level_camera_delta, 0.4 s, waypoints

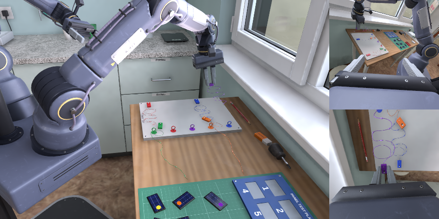R 183 404 911, 19 98 -5, -97 18 -17, 15. L -277 250 961, 72 38 -59, -51 -29 -81, 110. Camera 500, 0 50 86, 100 0 0

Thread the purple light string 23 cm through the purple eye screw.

R425501484497501498485 L500500500500500500500
